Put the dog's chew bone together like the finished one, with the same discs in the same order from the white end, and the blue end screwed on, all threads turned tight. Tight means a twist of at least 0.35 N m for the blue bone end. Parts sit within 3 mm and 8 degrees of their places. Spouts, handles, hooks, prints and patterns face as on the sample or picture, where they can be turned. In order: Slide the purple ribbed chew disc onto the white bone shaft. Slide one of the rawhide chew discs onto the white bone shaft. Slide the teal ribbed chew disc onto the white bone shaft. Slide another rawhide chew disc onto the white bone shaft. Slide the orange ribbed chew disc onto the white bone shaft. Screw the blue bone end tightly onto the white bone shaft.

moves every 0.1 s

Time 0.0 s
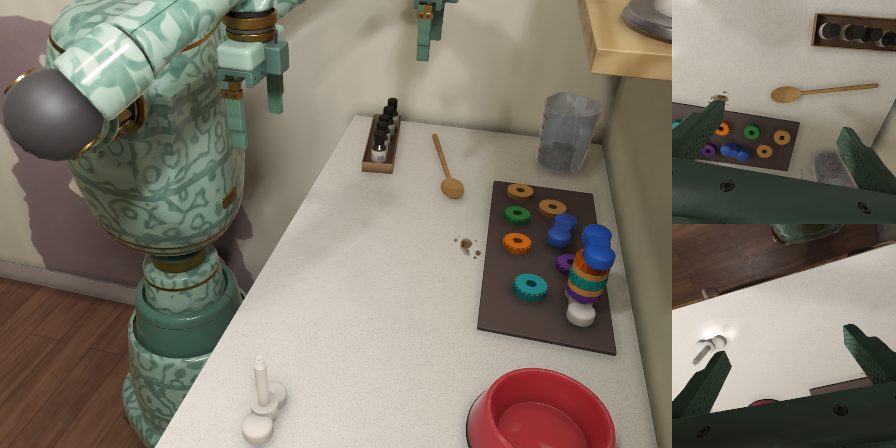C535 R473592438500600500534500594110e428563388 L545589516501600500534500594110e516557578

hold
L499500500 B501499496
B504495487
B507489473
R499500498 B510484459
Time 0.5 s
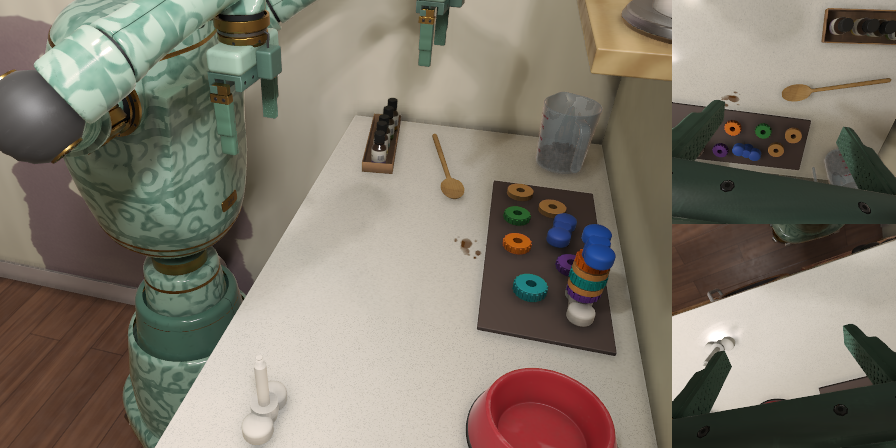C535 R470592432500600500539501592110e424563385 L546590506501600499539500592110e519557571

B513480448
B516476438
L500499500 B518472431
B519470425
B519469423
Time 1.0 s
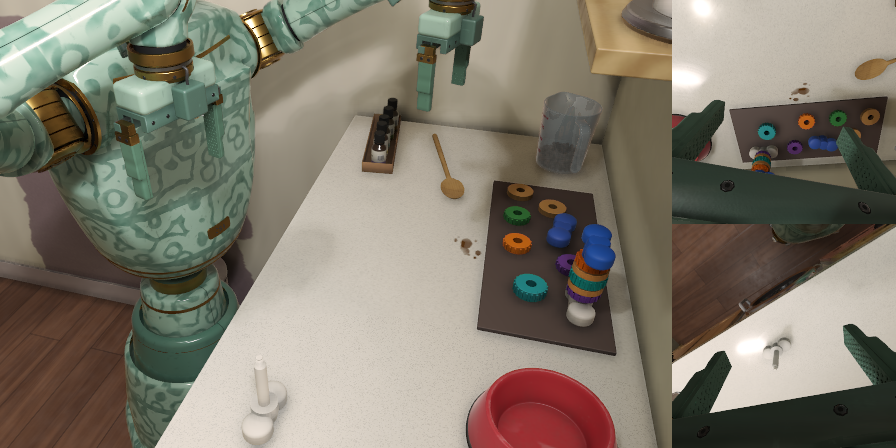C535 R449592404500600500560500580110e396563371 L541590456501600499560500580110e530557530

B519469423
B518470426
B517473431
B515476439
B513480449
